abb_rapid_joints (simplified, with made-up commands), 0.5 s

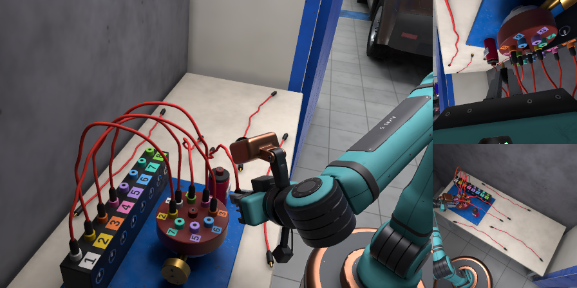R joints -46 -1 108 -56 88 109, 571 259 192, 50 -67 -55, 80 60 0, 14. Base. Camera 599 834 704, 4 -83 -56, -99 -10 7
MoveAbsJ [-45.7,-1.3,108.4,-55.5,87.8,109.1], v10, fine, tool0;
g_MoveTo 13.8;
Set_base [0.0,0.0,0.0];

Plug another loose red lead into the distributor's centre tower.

MoveAbsJ [-41.4,3.8,107.1,-64.3,81.0,109.1], v200, fine, tool0;
g_MoveTo 0.0;
Set_base [-0.1,-0.1,0.0];
